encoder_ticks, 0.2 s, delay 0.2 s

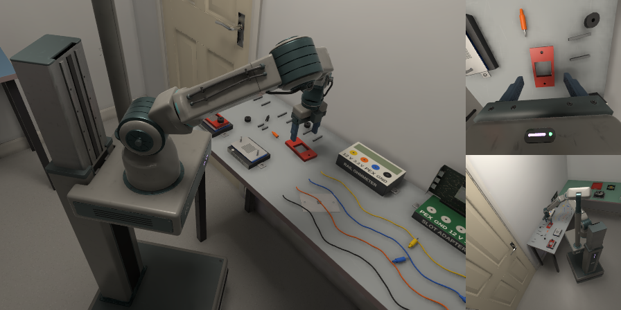R joints -5 59 55 97 -56 56 -50, 466 358 877, -1 0 -100, 75 66 0, 83. Torso joints 547. Base. Camera 382 -634 1617, -12 74 -66, 98 19 4
1986,2715,2668,3148,1410,2689,1479,83,547,0,0,2048

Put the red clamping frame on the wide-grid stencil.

1979,2719,2658,3151,1399,2677,1489,72,547,0,0,2048
